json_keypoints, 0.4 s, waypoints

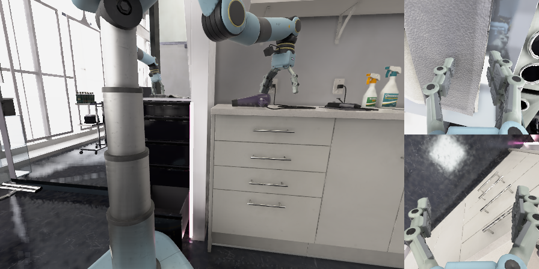R 498 -241 985, -9 0 -100, 0 100 0, 104. L 422 666 981, 14 -14 -98, -70 69 -20, 47. Camera -159 -633 968, 59 78 -20, 80 -60 2
{"right": {"points": [508.9, -241.0, 1104.2, 498.3, -302.7, 984.5, 498.3, -178.7, 984.8]}, "left": {"points": [404.9, 682.7, 1098.8, 398.9, 689.6, 974.6, 445.6, 643.3, 987.9]}}

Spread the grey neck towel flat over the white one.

{"right": {"points": [508.8, -241.1, 1104.2, 498.2, -302.7, 984.5, 498.2, -178.7, 984.9]}, "left": {"points": [409.0, 677.9, 1096.3, 410.2, 677.8, 974.1, 442.6, 645.6, 983.3]}}
